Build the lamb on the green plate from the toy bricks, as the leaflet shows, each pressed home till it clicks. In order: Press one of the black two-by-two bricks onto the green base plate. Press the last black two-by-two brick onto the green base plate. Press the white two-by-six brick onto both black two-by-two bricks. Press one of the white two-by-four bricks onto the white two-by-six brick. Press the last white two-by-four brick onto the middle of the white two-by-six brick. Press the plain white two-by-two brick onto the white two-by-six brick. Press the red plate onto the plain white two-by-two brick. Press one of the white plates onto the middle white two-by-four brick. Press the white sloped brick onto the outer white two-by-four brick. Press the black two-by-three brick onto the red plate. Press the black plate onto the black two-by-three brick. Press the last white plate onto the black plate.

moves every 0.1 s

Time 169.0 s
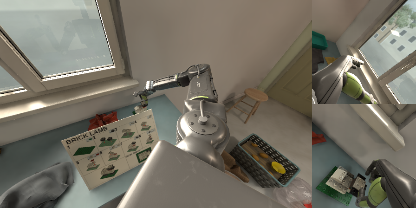C544 R474642403501600500444500583025t517519606i517574607m506544573r490542564l478540558e548558352 L368549247486512598599502514096t515512623i521394624m504394625r487393622l472396602e414610167 E441544

R500499498t501511500i501488500m500500501r500499503l501499502
Rr500499502
R500500498i502489500
Rt500506500
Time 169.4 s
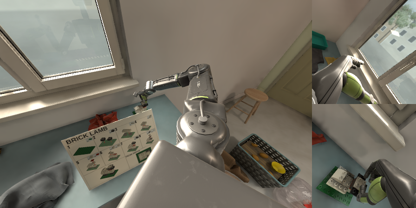C544 R474642403500600500444500583009t517529607i518563608m506544574r490540566l479539559e548558352 L368548247486512598599502514096t515512623i521394624m504394625r487393622l472396602e414610168 E441544

Rt500504500i500497500
R500499499t500495499i500498499
R500502498t500499497i501493497m500500498r500500498l500500498
R500506498t500501500i500499500m500499500r500500499l500499500
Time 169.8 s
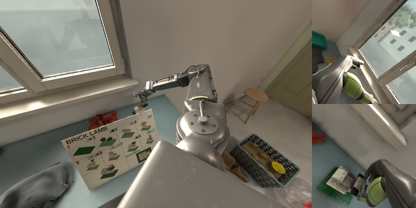C544 R474643403500600500444500583007t517529606i519559607m506544574r490540566l479539559e548558353 L368548247486512598599502514096t515512623i521394624m504394625r487393622l472396602e414610168 E441544

R501508499t500505499i500497499m500500499r500500499l500500499
R500508499t500502502i499503502m500500501r500500501l500500501
R501510498t500501500i499501501
R501509498500499500500t501502500i500499500m500500497r500500497l501501498
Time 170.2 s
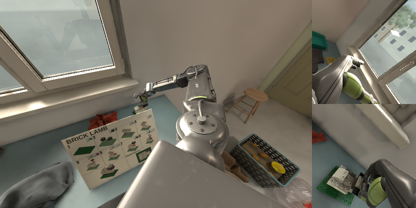C544 R474645404500600501444499583001t517534604i519557605m506543574r490540566l478539559e546559354 L368549247486511598599502514096t515512623i521394624m504394625r487393622l472396602e413610168 E441544

R501505499r500500497
R501498499i500499501r500500497
R501494499m500500497r500500497l500500498
Rt500499501i500501501m500500497l500500498
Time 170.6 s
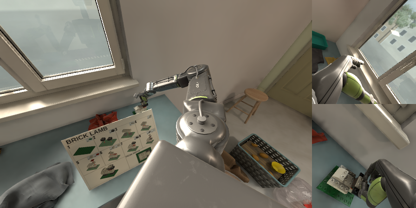C544 R474645403500600500444500583000t518536604i519556606m506543570r490540562l479540556e547559352 L368549247486512598599502514096t515512623i521394624m504394625r487393622l472396602e414610167 E441544

Rt499498502i499504502m500500502r500501503l500500502
Rm500501504r500500505l500500503
hold
Rm500500502l500500502
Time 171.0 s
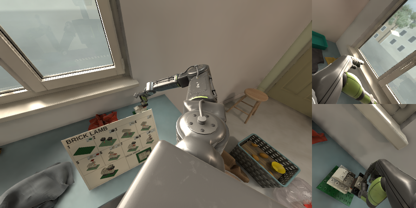C544 R474644403500600500444500583003t517534606i518560608m507544572r490540566l479540558e548559353 L368548247486511598599502514096t515512623i521394624m504394625r487393622l472396602e414610168 E441544

Rt500498500i499502500m500500502
R499491496t499487501i498514500l500499501
R496480491t498485502i498517500m500500501
R492471484t498488501
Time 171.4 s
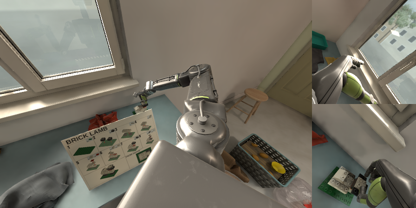C544 R474641402500600500444500583019t516523607i517572608m507544574r490540566l478539560e549558352 L368548247486512598599502514096t515512623i521394624m504394625r487393622l472396602e414610167 E441544

R487466477t499493500
R485467473
R484471472t500498499
R486477476t501499499
